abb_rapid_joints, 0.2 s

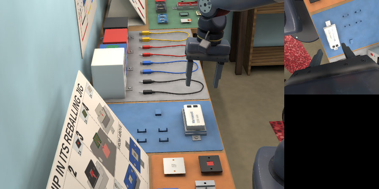R joints 40 5 109 7 63 -139, 313 -177 132, 11 5 -99, 99 11 12, 65. Torso joints 399. Camera 349 830 695, 11 -85 -51, -99 -11 -4
MoveAbsJ [39.7,5.0,108.9,7.2,63.4,-139.0], vmax, fine, tool0;
g_MoveTo 65.0;
Set_torso [399.1];

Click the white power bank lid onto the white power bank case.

Stop;
